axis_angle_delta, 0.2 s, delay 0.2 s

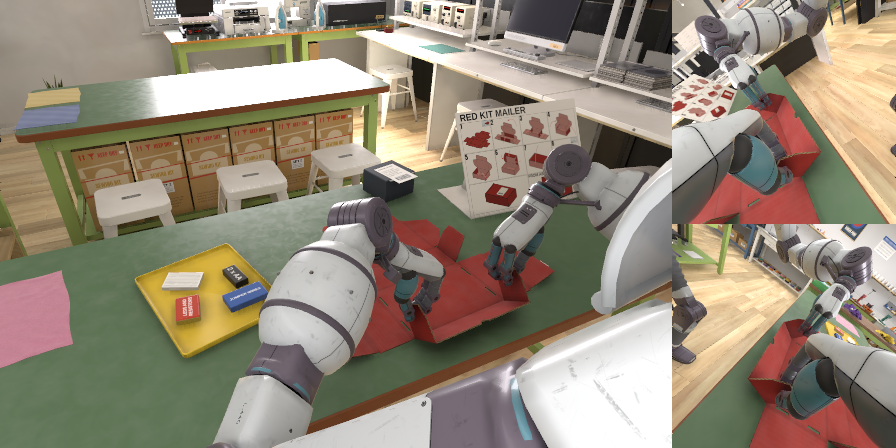R 558 -210 72, 2 0 -100, 1 100 0, 0, tips 21 49 152, 29 66 154, 6 66 154. L 568 31 69, 0 0 -100, 3 100 0, 0, tips 21 -48 153, 28 -66 153, 6 -65 154. Base. Camera 54 486 685, 75 -41 -53, -48 -88 -1

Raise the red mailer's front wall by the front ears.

right position: 2.6 0.1 -1.5; rotation: 0.03 1.00 -0.02 8.7; thumb: 0.4 2.8 -1.2; index: 0.0 -1.8 -0.8; middle: 0.0 -0.9 -0.5
left position: 2.7 -0.1 -1.2; rotation: 0.01 1.00 0.06 8.4; thumb: 0.3 -2.9 -1.3; index: 0.1 1.7 -0.8; middle: 0.1 1.1 -0.5
base: 0.0 0.0 0.0
